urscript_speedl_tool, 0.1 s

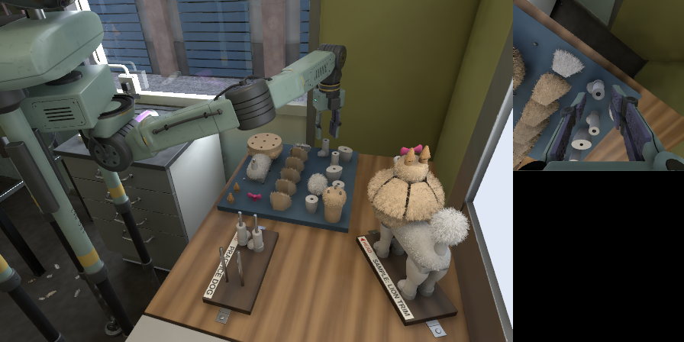R 198 526 949, 0 100 0, 96 0 28, 41. Base. Camera 631, -4 57 82, 100 7 0

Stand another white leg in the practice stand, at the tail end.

speedl(in_tool([0.002, 0.000, 0.013, 0.00, 0.03, 0.78]), a=5)
rq_move(168)
set_base([0.000, 0.000, 0.00])
